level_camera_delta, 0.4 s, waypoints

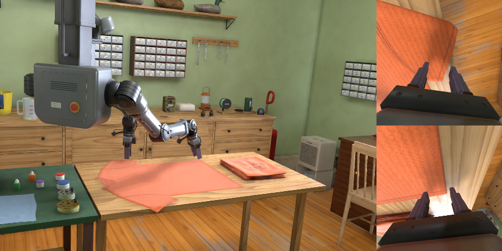R 101 653 2270, 31 94 14, -42 0 91, 51. L -319 649 2160, 0 100 0, 5 0 100, 51. Base. Camera 692, 1 20 98, 100 -7 0

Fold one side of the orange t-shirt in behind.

R503521501500500500500 L503525503500503500500
